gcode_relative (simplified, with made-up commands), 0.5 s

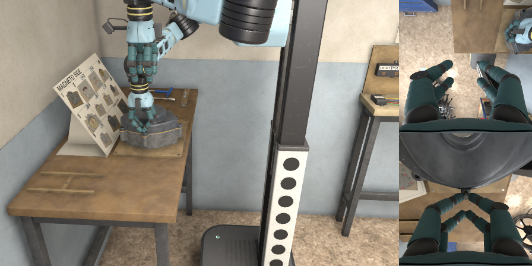R 416 89 960, 0 0 -100, -100 0 0, 6, tips 19 -10 131, 19 12 131, -19 7 130, -19 -6 130. L 344 321 1233, 0 -1 -100, 0 -100 1, 44, tips 19 31 131, 19 -30 131, -19 -31 131, -19 30 131. Base. Camera 155 1162 1520, 5 -88 -47, -100 -6 0

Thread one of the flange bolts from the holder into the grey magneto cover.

T1 G91 G1 X-0.1 Y0.6 Z-4.1 A0.0 B0.0 C0.0 S0.0
T2 G91 G1 X0.0 Y0.0 Z0.0 A0.0 B0.0 C0.0 S44.6
